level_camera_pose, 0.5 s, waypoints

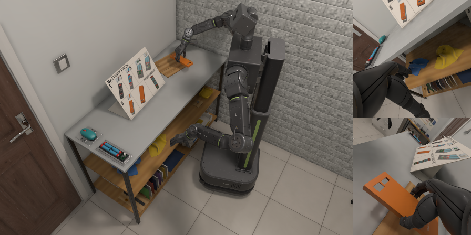R 19 1272 1754, 0 100 1, -69 1 -72, 48, tips 13 8 104, 20 69 105, 5 69 105, -8 34 48, -18 35 43. L 6 1384 1044, 0 100 0, 97 0 -24, 81, tips 13 10 103, 18 -89 104, 3 -89 105, -11 -90 102, -24 -88 86. Base. Camera 2116, -1 74 67, 100 1 0
R505818689500600501431501428048t500500500i500500500m500500500r500500500l500500500 L501846511500600500597500476081t500500500i500500500m500500500r500500500l500500500 B500500500

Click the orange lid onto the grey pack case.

R497814645499600500436500423033t501517498i499492499m500493499r500501499l500499500
